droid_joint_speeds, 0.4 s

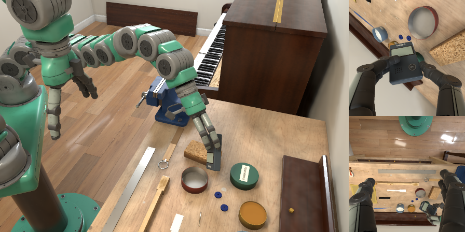R joints 30 -2 1 22 -3 32 -89, 352 -401 297, 0 0 -100, 51 86 0, 126, tips 0 -75 146, 12 74 147, -12 74 147. L joints -7 27 -21 -6 16 26 -41, 682 -434 135, 25 -59 -77, 17 80 -57, 46, tips 0 33 145, 12 -21 145, -12 -41 147. Camera 437 -926 682, 21 74 -64, 96 -28 0

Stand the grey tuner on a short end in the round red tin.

[0.00, 0.00, 0.00, 0.00, 0.00, 0.00, 0.00, 0.00, 0.000, 0.000, 0.000, 0.000, 0.000, 0.000, 0.000, 0.000, 0.000, -0.17, -0.06, 0.01, 0.04, -0.17, 0.06, -0.89, 0.75, 0.000, -0.002, -0.004, 0.000, 0.000, 0.000, 0.000, 0.000, 0.000]
